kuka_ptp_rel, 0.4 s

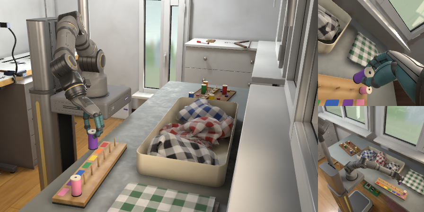R joints 85 42 22 75 20 42 -62, 324 -492 183, 0 0 -100, 93 -38 0, 22, tips 13 20 105, 21 55 105, 5 56 106. Torso joints 553. Base. Camera 778 -1299 580, -28 90 -32, 95 30 2

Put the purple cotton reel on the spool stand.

PTP_REL {A1 1.63, A2 6.87, A3 0.61, A4 -2.88, A5 1.50, A6 -3.84, A7 -3.41}
GRIP(7.6)
